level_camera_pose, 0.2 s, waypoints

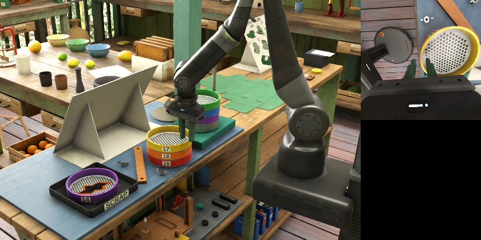R 22 674 1315, 1 100 0, -81 0 59, 25. Camera 796, 0 42 91, 100 0 0
R505668579501600500419500559025

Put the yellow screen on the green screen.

R506674579500600500420500559025
